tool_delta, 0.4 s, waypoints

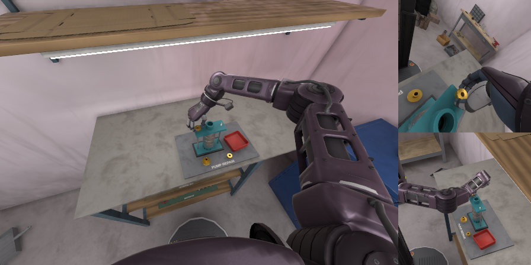R -7 429 367, 0 100 1, -89 0 -45, 21, tips 14 22 105, 20 56 106, 6 55 106, -9 35 48, -18 34 43. Base. Head -7 52. Camera 1523, 0 78 62, 100 0 0

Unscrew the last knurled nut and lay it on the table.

R499499501500501576513t499494499i500508500m500506500r500500503l500500503 B500500500
